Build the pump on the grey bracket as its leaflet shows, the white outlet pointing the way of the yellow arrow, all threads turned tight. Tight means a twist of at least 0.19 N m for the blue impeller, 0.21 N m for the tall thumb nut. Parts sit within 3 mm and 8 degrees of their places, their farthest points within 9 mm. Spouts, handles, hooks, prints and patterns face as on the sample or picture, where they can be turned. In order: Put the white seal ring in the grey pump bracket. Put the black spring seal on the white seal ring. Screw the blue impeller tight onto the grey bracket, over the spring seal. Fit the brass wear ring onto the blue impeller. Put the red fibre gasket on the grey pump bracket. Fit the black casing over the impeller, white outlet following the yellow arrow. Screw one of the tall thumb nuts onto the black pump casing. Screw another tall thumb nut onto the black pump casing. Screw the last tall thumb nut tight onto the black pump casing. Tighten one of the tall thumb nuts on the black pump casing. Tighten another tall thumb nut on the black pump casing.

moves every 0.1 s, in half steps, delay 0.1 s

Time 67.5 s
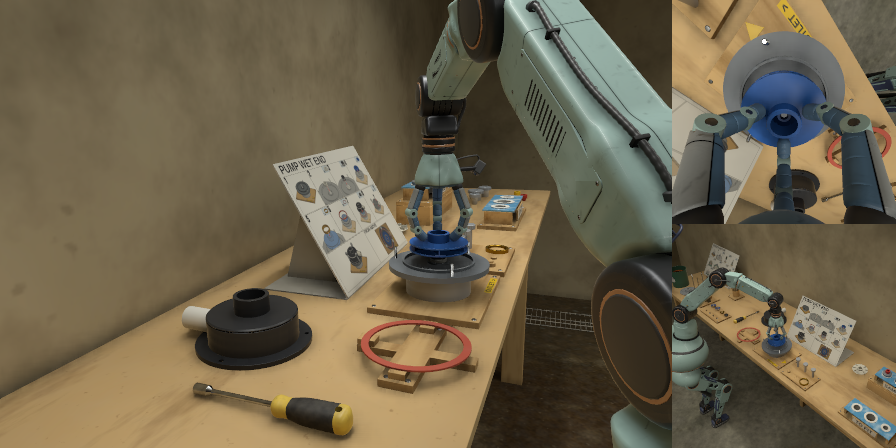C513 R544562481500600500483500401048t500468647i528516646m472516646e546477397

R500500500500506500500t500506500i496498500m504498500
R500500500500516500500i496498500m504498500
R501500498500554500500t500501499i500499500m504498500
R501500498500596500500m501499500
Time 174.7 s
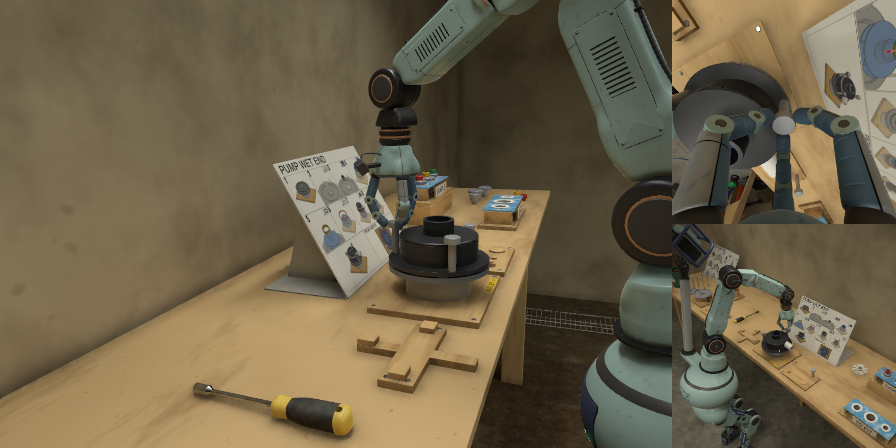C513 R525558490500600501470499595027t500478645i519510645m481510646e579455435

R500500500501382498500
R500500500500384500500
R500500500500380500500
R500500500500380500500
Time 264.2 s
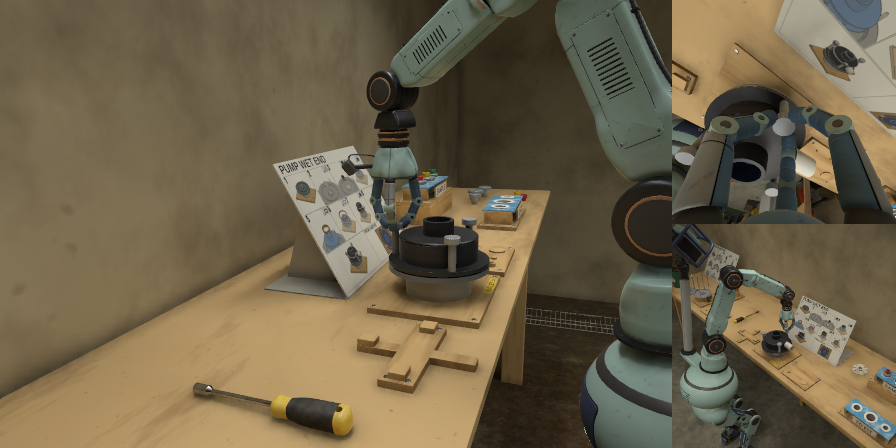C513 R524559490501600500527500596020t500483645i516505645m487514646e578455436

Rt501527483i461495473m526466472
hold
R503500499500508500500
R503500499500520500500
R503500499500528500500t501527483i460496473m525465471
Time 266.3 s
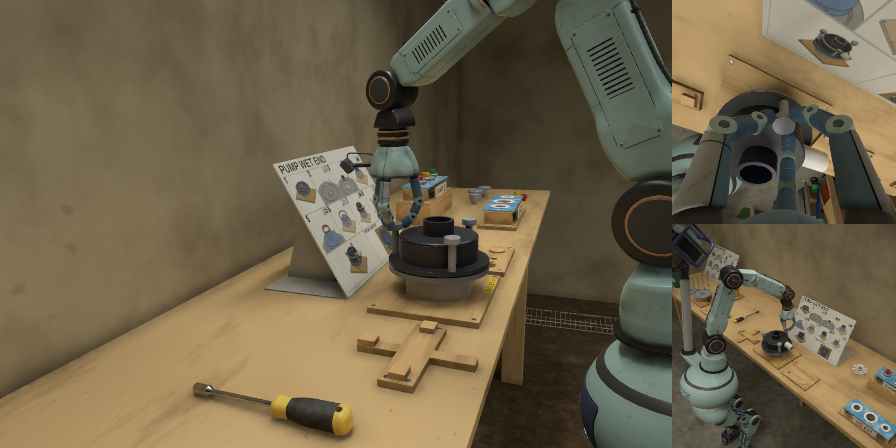C513 R524557490501600500548500588025t500480646i519506647m485515647e579455436

R501416503t500483501i515511500m483506500
R511406511i513510501m486504501
R526408526
R546428546500500500500t500497500m497500500
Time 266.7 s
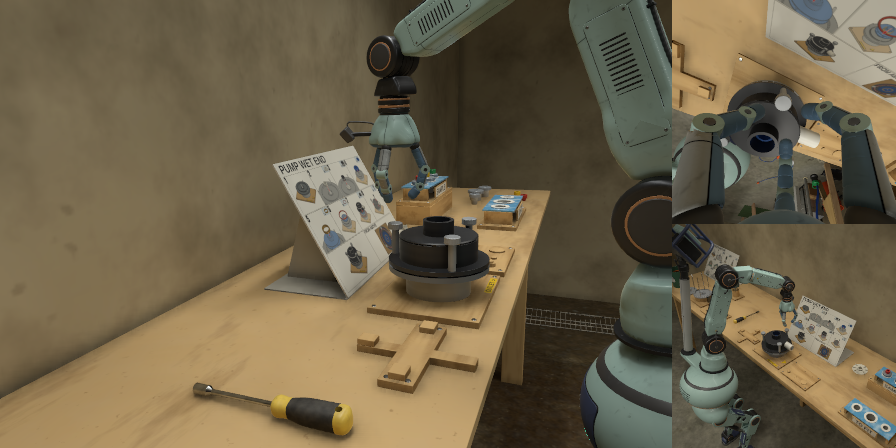C513 R525541491501600500549500587053t500465646i530516646m470519646e583453432

R565460565
R575482575500500500500
R578496579
R576500578
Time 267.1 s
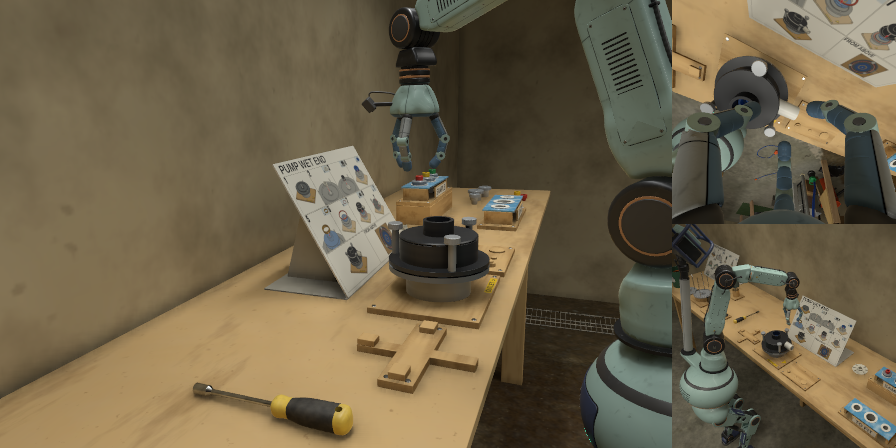C513 R538530504500600500549500587059t500462646i533519647m468519647e586452433

R576502578
R565502565
R545502544
R525500525
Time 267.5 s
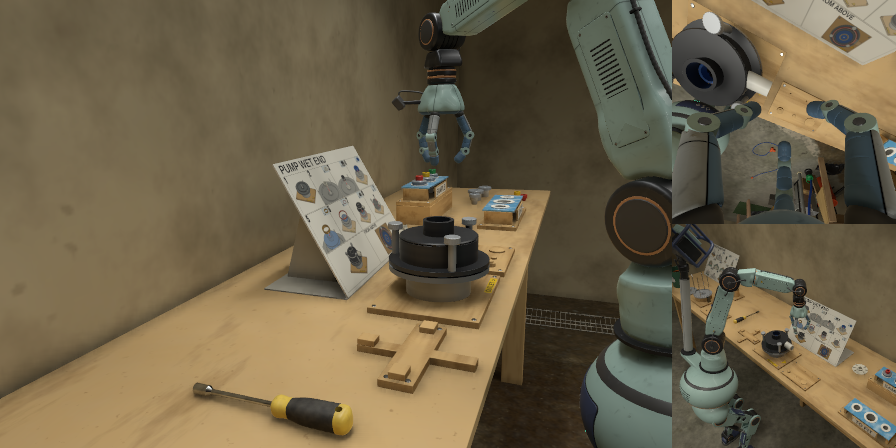C513 R554530520500600499549501587059t500462646i533519647m468519647e586454440

R509500510
hold
hold
hold
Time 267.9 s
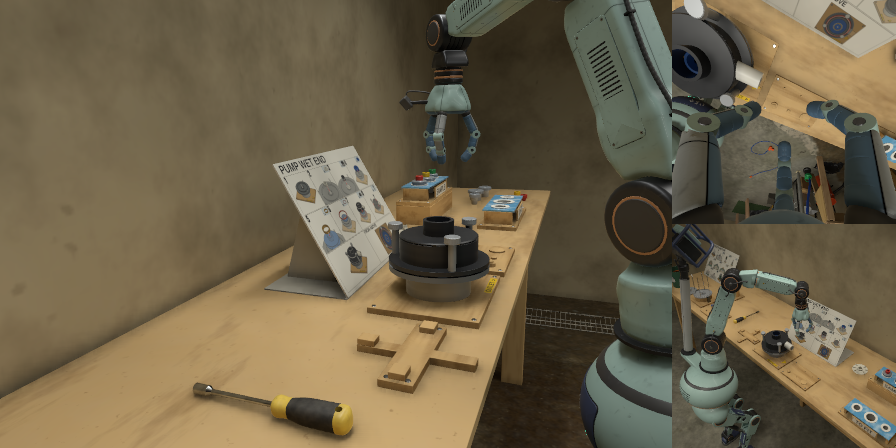C513 R557530523500600500549500587059t500462646i533519647m468519647e586455442

hold
hold
hold
hold
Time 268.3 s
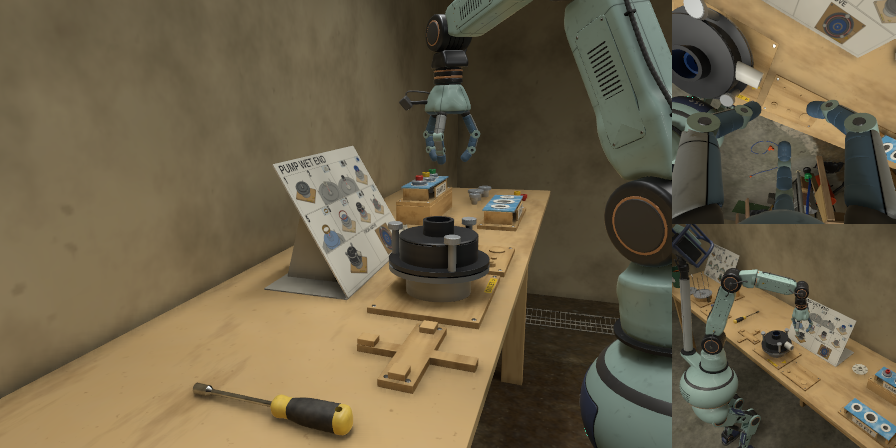C513 R557530523500600500549500587059t500462646i533519647m468519647e586455442

hold
hold
hold
hold
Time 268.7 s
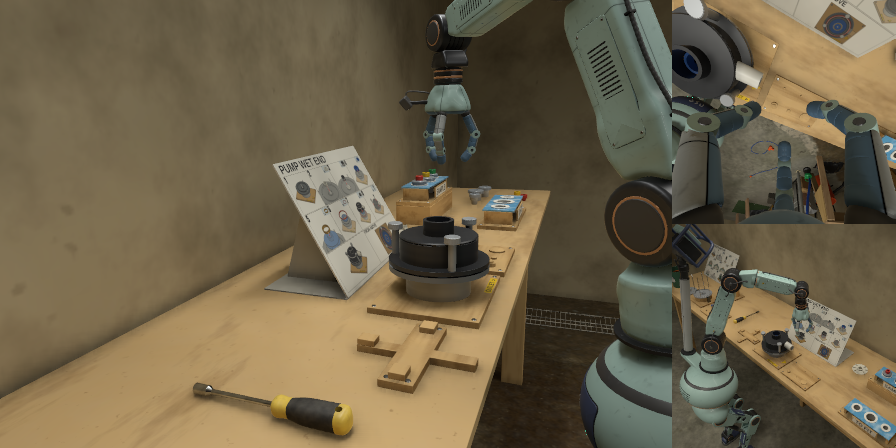C513 R557530523500600500549500587059t500462646i533519647m468519647e586455442

done
